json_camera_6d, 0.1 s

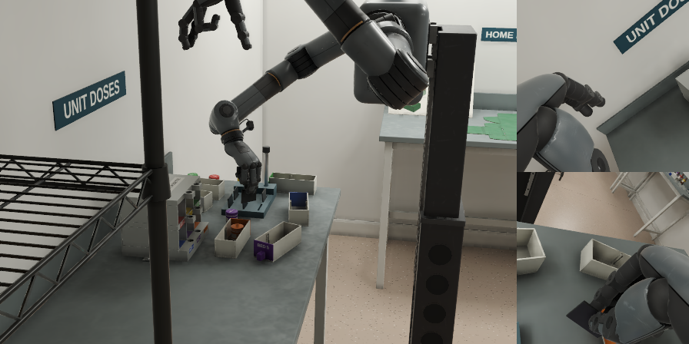R -26 45 1951, -1 95 31, 57 26 -78, 0, tips 17 39 123, 24 54 125, 6 54 125, -13 41 58. L -82 -256 1356, 0 95 31, 98 7 -20, 96, tips 17 13 122, 29 -106 123, 6 -107 125, -13 -40 67. Base. Camera 771, 0 -95 -31
{"right": {"position": [-0.026, 0.045, 1.951], "rotation": [0.821, -0.171, 0.544, 0.570, 0.260, -0.779], "gripper": 0.000, "thumb": [0.017, 0.039, 0.123], "index": [0.024, 0.054, 0.125], "middle": [0.006, 0.054, 0.125], "ring": [-0.013, 0.041, 0.058]}, "left": {"position": [-0.082, -0.256, 1.356], "rotation": [0.210, -0.307, 0.928, 0.978, 0.068, -0.199], "gripper": 0.096, "thumb": [0.017, 0.013, 0.122], "index": [0.029, -0.106, 0.123], "middle": [0.006, -0.107, 0.125], "ring": [-0.013, -0.040, 0.067]}, "base": [0.000, 0.000, 0.000]}

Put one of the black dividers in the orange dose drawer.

{"right": {"position": [-0.033, 0.053, 1.927], "rotation": [0.904, -0.126, 0.408, 0.427, 0.286, -0.858], "gripper": 0.000, "thumb": [0.018, 0.050, 0.120], "index": [0.023, 0.048, 0.123], "middle": [0.006, 0.049, 0.122], "ring": [-0.013, 0.041, 0.058]}, "left": {"position": [-0.082, -0.256, 1.356], "rotation": [0.211, -0.306, 0.928, 0.978, 0.068, -0.199], "gripper": 0.096, "thumb": [0.017, 0.013, 0.122], "index": [0.029, -0.106, 0.123], "middle": [0.006, -0.107, 0.125], "ring": [-0.013, -0.040, 0.067]}, "base": [0.000, 0.000, 0.000]}
